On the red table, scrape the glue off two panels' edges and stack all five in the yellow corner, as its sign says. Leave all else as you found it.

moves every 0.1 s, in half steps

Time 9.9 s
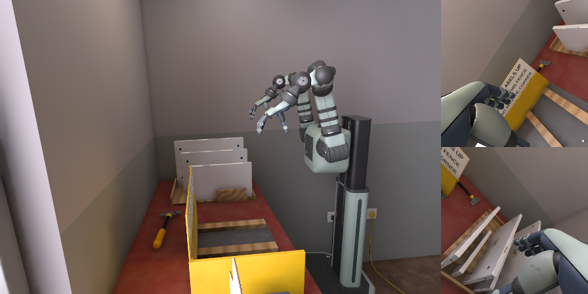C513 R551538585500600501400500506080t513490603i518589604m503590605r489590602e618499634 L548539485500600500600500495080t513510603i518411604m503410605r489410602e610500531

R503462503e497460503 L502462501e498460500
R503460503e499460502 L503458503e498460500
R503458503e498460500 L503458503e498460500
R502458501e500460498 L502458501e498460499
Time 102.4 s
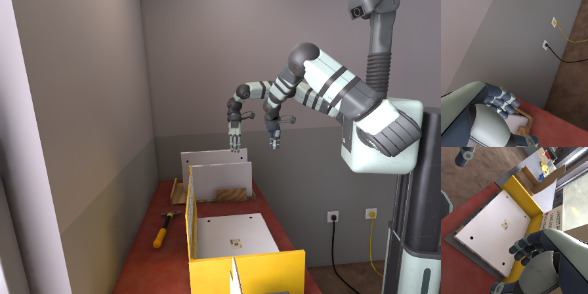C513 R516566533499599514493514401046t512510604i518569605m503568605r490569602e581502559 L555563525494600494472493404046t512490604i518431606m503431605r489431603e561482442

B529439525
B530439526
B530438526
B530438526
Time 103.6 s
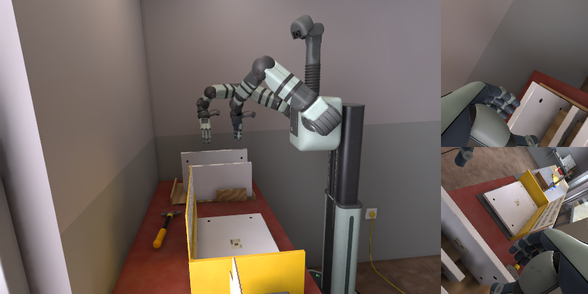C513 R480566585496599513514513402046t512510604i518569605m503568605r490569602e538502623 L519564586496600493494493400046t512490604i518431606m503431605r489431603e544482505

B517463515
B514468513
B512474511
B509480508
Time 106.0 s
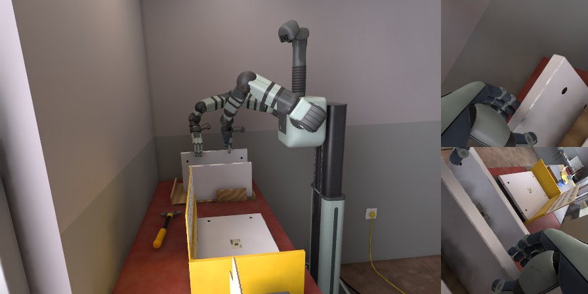C513 R468589598495599514519515403039t513514604i518566605m503566605r490566602e522513639 L508586601496600492499492400039t512486604i518434605m503434605r489434603e531494528

R502526500 L501526498
L501508498
hold
hold
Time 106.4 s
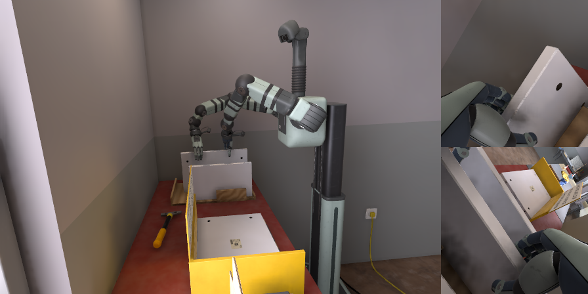C513 R468592599495599514519515403040t512513604i518566605m503566605r490566602e521515640 L508590601496600492499492400039t512486604i518434605m503434605r489434603e530496528

hold
R503498497
hold
R501498498
hold
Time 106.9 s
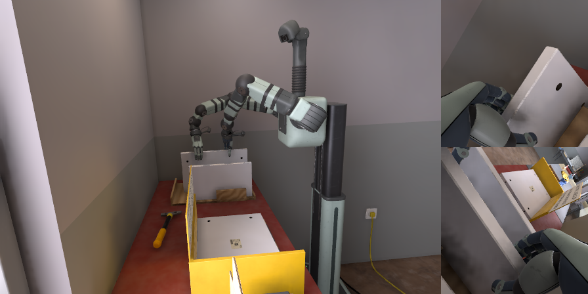C513 R468592598495599514519515403040t512513604i518566605m503566605r490566602e521515639 L508590601496600492499492400039t512486604i518434605m503434605r489434603e530496528

R503498497
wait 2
Rt500503500i500496500m500496500r500496500 Lt500496500i500503500m500503500r500504500
Rt500504500i500495500m500495500r500495500 Lt500495500i500505500m500505500r500506500
Rt500504500i500495500m500495500r500495500 Lt500495500m500505500
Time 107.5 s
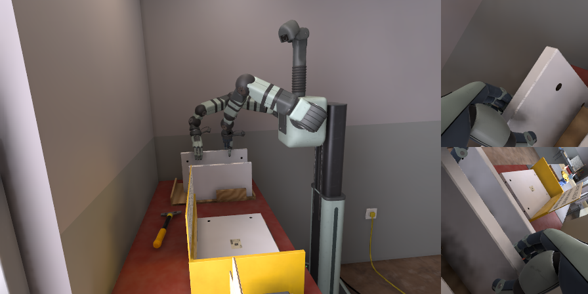C513 R468592598495599514519515403035t513515604i518563605m503563605r490563602e521515639 L508590601496600492499492400034t513484604i518437605m503437605r489437603e530496528

Rt500504500i500495500m500495500r500495500 Lt500496500i500505500m500505500r500506499
Rt500503500i500495500m500495500r500494500 Lt500496500i500504500m500505500r500506499
Rt500504500i500495500m500495500r500494500 Li500504500m500505500r500506500
Rt500504500i500495500m500495500r500494500 Lt500496500i500504500m500505500r500505500
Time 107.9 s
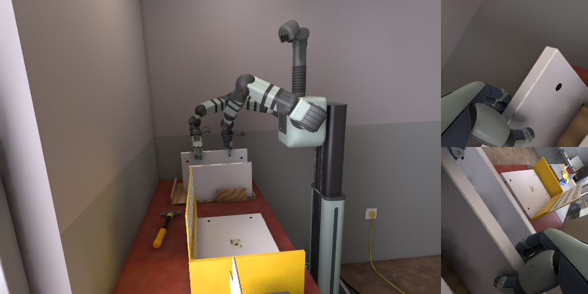C513 R468592598495599514519515403025t513519604i518557605m503557605r490557602e521515639 L508590601496600492499492400024t513479604i518442605m503443605r489445602e530496528

Rt500504500i500495500m500495500r500494500 Lt500496500i500499500m500505500r500505500
Rt500504500i500495500m500495500r500494500 L501498498t500496500i500499500m500505500r500505500
Rt500504500m500495500r500494500 Lt500496500m500503500r500505500
Rt500504500i500500499m500494500r500494500 Lt500496500m500500499r500499500
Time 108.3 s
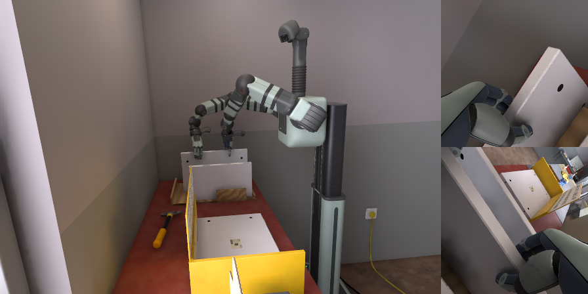C513 R468592598495599514519515403016t513523604i518553606m503552606r490550603e521515639 L508590601496600492499492400018t513475604i518442605m503447606r489449603e530496528

Rt500505499i500495499m500498499r500497499 Lt500496500m500499499
R502498500500500500500t502519494i499488496m500495497r500496498 Lt500494498i500504499m500504498r500503499
Rt504531486i499482493m500492495r500494498 Lt502482493i500511497m501509497r501505498
Rt504534483i499480491m501490495r501495498 Lt503472486i499518494m501513495r501507498
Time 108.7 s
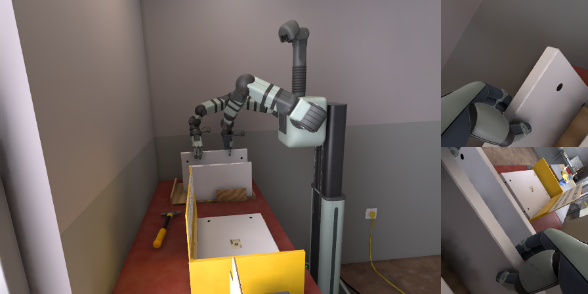C513 R468592598495599514519514403013t513525604i518551605m503550605r489548603e521515639 L508590601496600492499492400014t513472604i518444605m503446605r489448602e530496528

R503498497t504534483i499479491m501489495r501494498 Lt504469484i499517494m501513495r501507497
R503486497r501493497 L503486497m500513495
R504464499r501494497 L503464497
R503434497e504474493 L502434500t504469483m501513495
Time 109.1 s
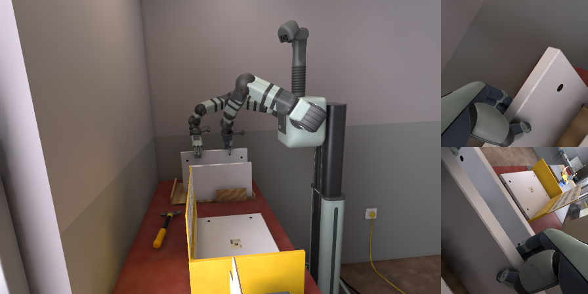C513 R467590598495599514519514403012t513526604i516551605m504550605r489548603e522513639 L507588601496600492499492400012t513471604i517446604m502447605r490449602e530495528

R507406496 L503406497
R509392496 L505394497
R509392496 L505392497
R505396497 L503396497e524466481
